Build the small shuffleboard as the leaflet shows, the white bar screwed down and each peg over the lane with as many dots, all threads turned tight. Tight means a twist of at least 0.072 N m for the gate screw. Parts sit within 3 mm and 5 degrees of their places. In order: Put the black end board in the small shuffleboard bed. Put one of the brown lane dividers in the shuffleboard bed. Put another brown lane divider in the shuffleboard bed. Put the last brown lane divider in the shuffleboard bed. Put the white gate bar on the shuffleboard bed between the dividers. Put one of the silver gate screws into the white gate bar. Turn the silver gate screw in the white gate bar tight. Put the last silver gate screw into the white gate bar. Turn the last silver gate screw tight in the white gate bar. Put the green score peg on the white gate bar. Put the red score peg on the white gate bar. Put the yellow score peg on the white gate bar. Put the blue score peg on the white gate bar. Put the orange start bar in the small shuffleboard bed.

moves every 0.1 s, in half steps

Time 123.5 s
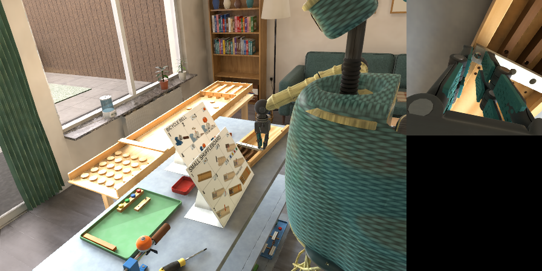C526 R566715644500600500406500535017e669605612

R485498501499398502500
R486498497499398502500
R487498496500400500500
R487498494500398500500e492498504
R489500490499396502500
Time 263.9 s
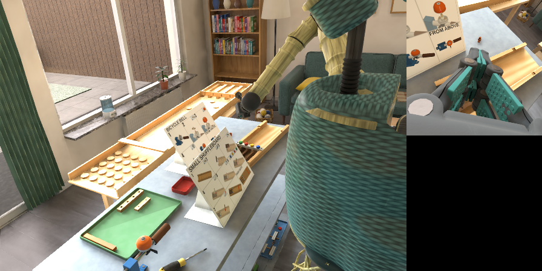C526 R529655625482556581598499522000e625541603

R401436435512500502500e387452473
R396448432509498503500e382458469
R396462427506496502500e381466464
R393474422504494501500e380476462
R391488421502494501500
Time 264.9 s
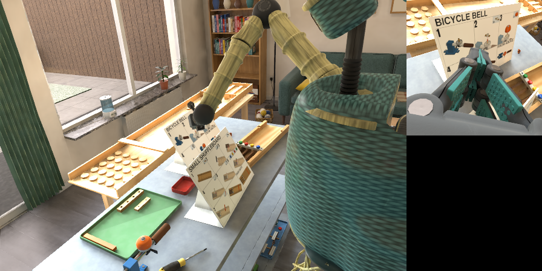C526 R471649582475553581595499530000e560533583

R398538421494490498500e400528454
R400540420494490500500
R402544421492490499500
R403546423492488497500
R403550423492488497500
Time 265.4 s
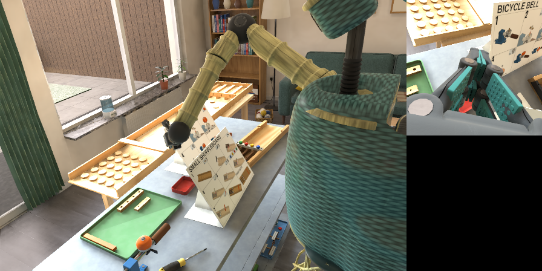C526 R444661560469558575592499539000e534544570

R404552421492488497500
R405554420492486497500
R407552420492484497500
R408552421491482497500e440554452
R409554419491480497500e443554451
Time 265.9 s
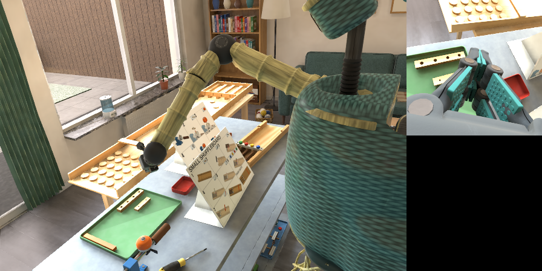C526 R418676536463565566586498550000e513560557

R412554418492478497500
R410552415492478497500
R410552415491474497500
R413550414491472495500
R415550413493470496500
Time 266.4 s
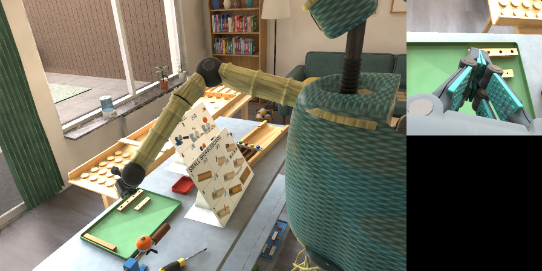C526 R396690514455571553575499566000e499578543

R415552413493468496500
R417556415493468496500
R424560420495468496500
R436562432497472497500e475570447
R449562445496476499500e486576468
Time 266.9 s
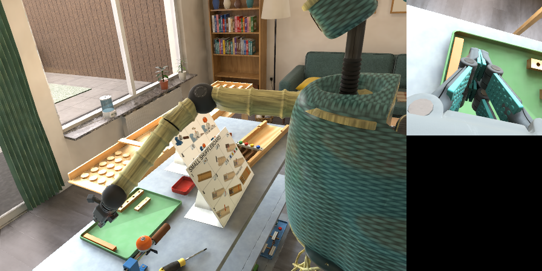C526 R373708489446577534553499585000e490598527

R469554466498484499500e494578492
R486544491
R495528503499496502500
R497510503
R501504503
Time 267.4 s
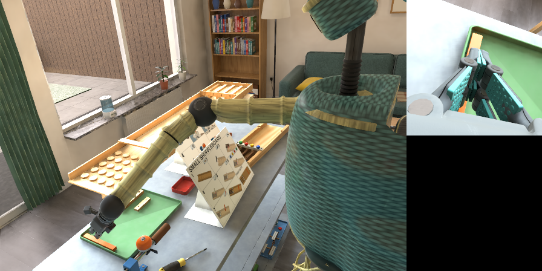C526 R370716486445578531548500588000e489611525

hold
hold
R499500502
hold
R502504501
R502510501
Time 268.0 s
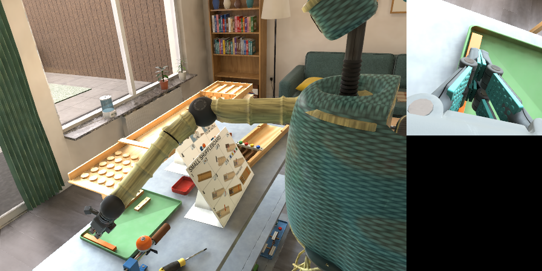C526 R370717486445577531548500588000e489611525

R502512501
R502510501500502500500
R501508503
R501506503
R504504506
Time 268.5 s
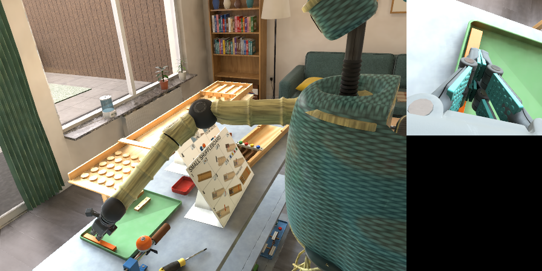C526 R371720487445577531549500587000e489613525

R507500511
R508500513
R506500513
R507500511
R509500511
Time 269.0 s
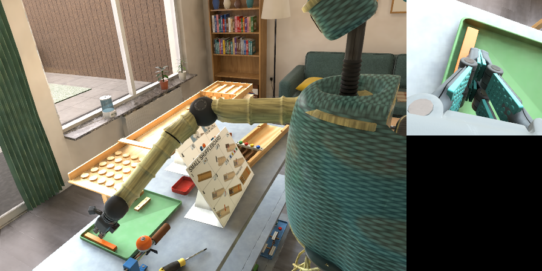C526 R373720490445577531549500587000e490612528

R506494508
R501488503500500500532
R502486494
R503488491
R506496489
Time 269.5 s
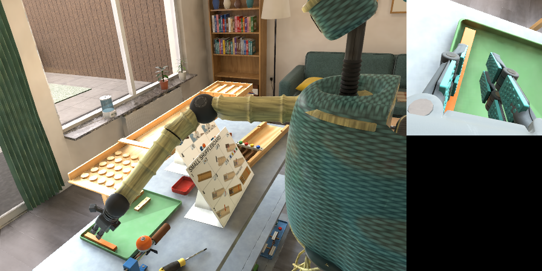C526 R374717490445577531549500587032e490609529

R505502491
hold
hold
R500500500
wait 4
R502500501
hold
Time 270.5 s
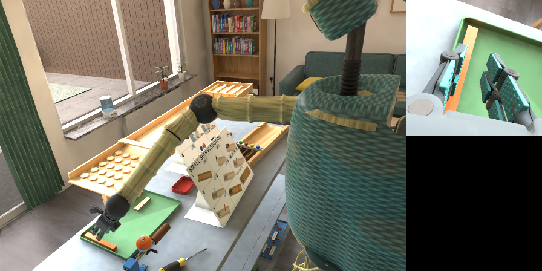C526 R374718489445577531549500587032e490609529

hold
hold
R493500496502502501468
R486500491502504501500
R485502489
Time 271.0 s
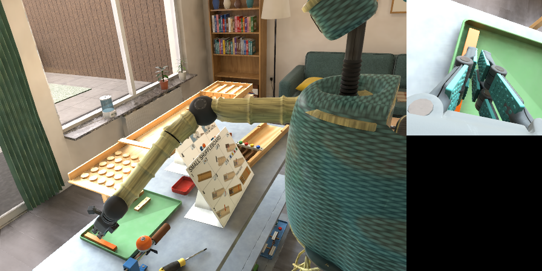C526 R373718488445577533550499586006e490611527

R485502489
R492506493
R499508497
R500508500
R500508500
